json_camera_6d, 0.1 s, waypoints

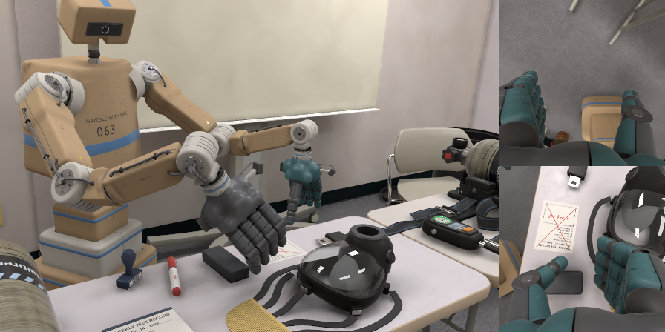R 13 178 1062, 43 75 50, 60 17 -78, 55, tips 0 -42 180, 43 38 184, 14 38 184, -14 38 184, -43 38 184. L 168 143 1605, -4 95 30, -38 26 -89, 156, tips 0 97 180, 43 -93 183, 14 -93 183, -14 -93 183, -43 -93 183. Camera 1295, 4 -96 -29
{"right": {"position": [0.013, 0.178, 1.062], "rotation": [0.672, -0.634, 0.382, 0.604, 0.170, -0.778], "gripper": 0.055, "thumb": [0.000, -0.042, 0.180], "index": [0.043, 0.038, 0.184], "middle": [0.014, 0.038, 0.184], "ring": [-0.014, 0.038, 0.184], "little": [-0.043, 0.038, 0.184]}, "left": {"position": [0.168, 0.143, 1.605], "rotation": [0.925, 0.144, -0.351, -0.378, 0.262, -0.888], "gripper": 0.156, "thumb": [0.000, 0.097, 0.180], "index": [0.043, -0.093, 0.183], "middle": [0.014, -0.093, 0.183], "ring": [-0.014, -0.093, 0.183], "little": [-0.043, -0.093, 0.183]}}

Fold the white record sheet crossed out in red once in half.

{"right": {"position": [0.012, 0.171, 1.074], "rotation": [0.684, -0.573, 0.452, 0.652, 0.202, -0.730], "gripper": 0.055, "thumb": [0.000, -0.043, 0.180], "index": [0.043, 0.038, 0.183], "middle": [0.014, 0.038, 0.183], "ring": [-0.014, 0.038, 0.183], "little": [-0.043, 0.038, 0.183]}, "left": {"position": [0.167, 0.143, 1.605], "rotation": [0.925, 0.144, -0.351, -0.378, 0.260, -0.889], "gripper": 0.156, "thumb": [0.000, 0.097, 0.180], "index": [0.043, -0.093, 0.183], "middle": [0.014, -0.093, 0.183], "ring": [-0.014, -0.093, 0.183], "little": [-0.043, -0.093, 0.183]}}
